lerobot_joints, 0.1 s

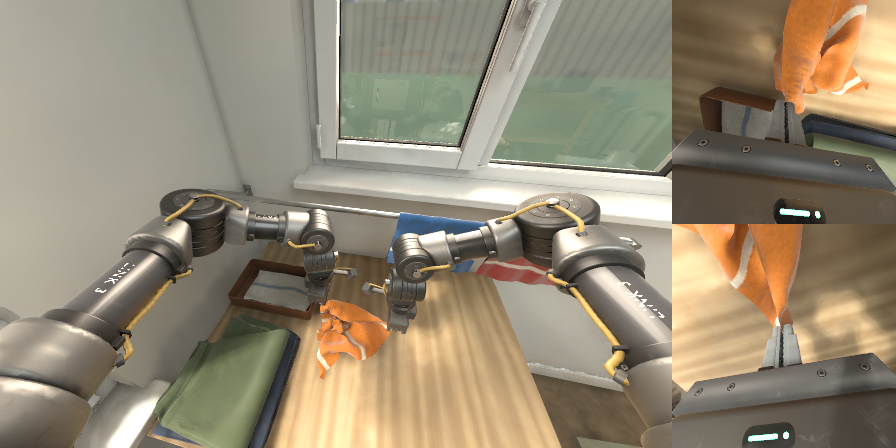R joints 89 17 -118 106 -64 -12 96, 470 -142 107, 7 -1 -100, 98 -16 7, 2. L joints 86 8 -107 87 -71 -7 70, 524 64 128, 7 -1 -100, -98 16 -7, 2. Torso joints 797. Base. Head 3 39. Camera 136 4 744, 78 4 -63, 5 -100 0
{"right_j1.pos": 88.9, "right_j2.pos": 17.0, "right_j3.pos": -117.7, "right_j4.pos": 105.6, "right_j5.pos": -63.7, "right_j6.pos": -12.3, "right_j7.pos": 96.2, "right_grip.pos": 2, "left_j1.pos": 85.7, "left_j2.pos": 7.5, "left_j3.pos": -106.7, "left_j4.pos": 87.0, "left_j5.pos": -71.5, "left_j6.pos": -7.2, "left_j7.pos": 70.4, "left_grip.pos": 2, "t1.pos": 796.6, "forward.pos": 0.0, "left.pos": 0.0, "turn_left.pos": 0.0, "pan.pos": 2.9, "tilt.pos": 39.0}

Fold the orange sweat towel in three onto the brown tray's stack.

{"right_j1.pos": 91.8, "right_j2.pos": 18.1, "right_j3.pos": -116.3, "right_j4.pos": 109.2, "right_j5.pos": -65.4, "right_j6.pos": -9.8, "right_j7.pos": 98.6, "right_grip.pos": 0, "left_j1.pos": 90.8, "left_j2.pos": 7.9, "left_j3.pos": -108.1, "left_j4.pos": 92.6, "left_j5.pos": -71.3, "left_j6.pos": -3.3, "left_j7.pos": 75.5, "left_grip.pos": 1, "t1.pos": 796.1, "forward.pos": 0.0, "left.pos": 0.0, "turn_left.pos": 0.0, "pan.pos": 2.9, "tilt.pos": 39.0}
